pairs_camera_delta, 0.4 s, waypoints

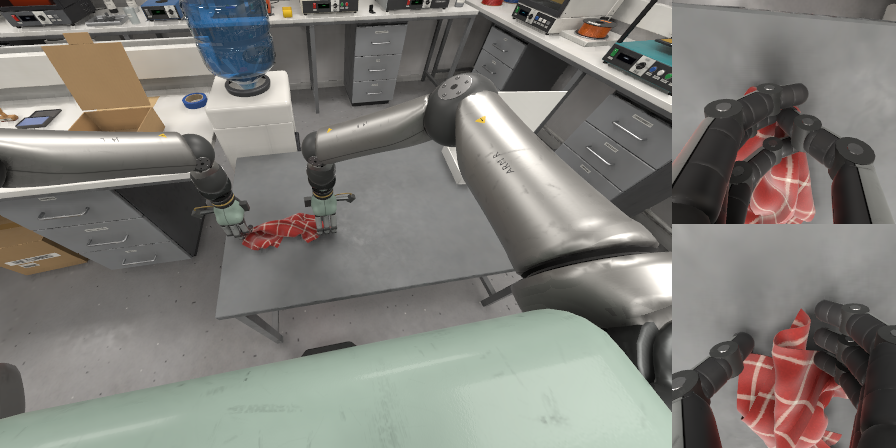R -37 -7 772, 0 57 82, 16 81 -56, 48, tips 0 -34 145, 23 32 146, 0 32 146, -23 32 146. L -301 21 726, 0 57 82, -16 -81 56, 0, tips 0 4 143, 23 8 141, 0 -11 147, -23 12 140. Base. Head -10 55. Camera 1427, 0 -57 -82

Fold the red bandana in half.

R: position x=-1 y=+2 z=+1 rotation rx=+0.2 ry=+0.1 rz=+0.0 grip=-13 thumb thumb_x=+0 thumb_y=+5 thumb_z=+0 index index_x=+0 index_y=-8 index_z=+0 middle middle_x=+0 middle_y=-7 middle_z=+0 ring ring_x=+0 ring_y=-6 ring_z=+1 | L: position x=+0 y=+0 z=+0 thumb thumb_x=+0 thumb_y=-17 thumb_z=-11 index index_x=+0 index_y=+0 index_z=+0 middle middle_x=+0 middle_y=+19 middle_z=-7 ring ring_x=+0 ring_y=+0 ring_z=+0 | base forward=+0 left=+0 turn_left=+0.0
